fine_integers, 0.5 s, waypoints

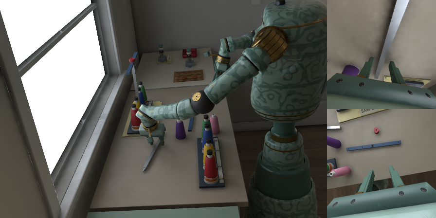R 368 -139 171, 32 12 -94, 35 -94 0, 42. L 544 251 22, 4 -37 -93, 99 12 0, 44. Base. Camera -159 1555 936, 40 -80 -45, -91 -39 -11
36819,-13906,17095,-29831,-5385,-5275,4237,54440,25143,2200,18754,21259,-3674,4400,0,0,0

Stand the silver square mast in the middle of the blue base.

36798,-13897,17100,-29829,-5385,-5276,4237,54475,25142,1851,18733,21289,-3640,4400,-4,0,-3
